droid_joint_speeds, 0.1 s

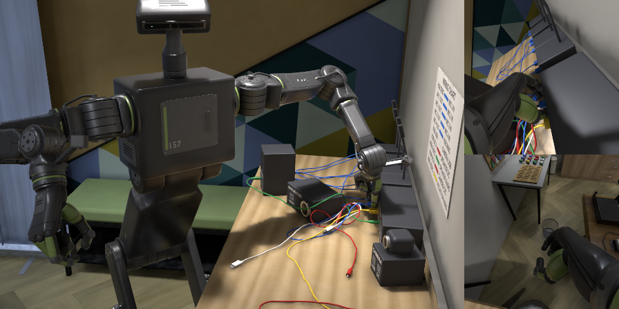R joints 111 95 -100 125 -108 72 -82, 423 -391 289, 28 46 -84, 60 -77 -22, 8, tips 18 31 106, 18 64 108, 6 44 74, -10 40 66, -21 39 60. L joints 80 96 -116 105 -119 90 -16, 191 601 54, 3 10 -99, 80 -60 -4, 29, tips 13 -24 124, 24 -67 125, 6 -70 125, -10 -41 59, -22 -40 54. Torso joints 463. Base. Camera 1278 -609 794, -80 50 -35, 53 85 0

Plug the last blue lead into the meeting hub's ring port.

[0.00, 0.00, 0.00, 0.00, 0.00, 0.00, 0.00, 0.92, 0.000, 0.000, 0.000, 0.000, 0.000, 0.000, 0.000, 0.000, 0.000, 0.000, 0.000, 0.000, 0.000, 0.000, 0.000, 0.00, 0.30, 0.13, 0.55, -0.26, 0.24, 0.31, 0.72, 0.005, -0.011, -0.006, 0.000, 0.000, 0.000, -0.003, 0.025, 0.007, 0.000, 0.000, 0.000, 0.000, 0.000, 0.000, 0.000, 0.000, 0.000, 0.00]
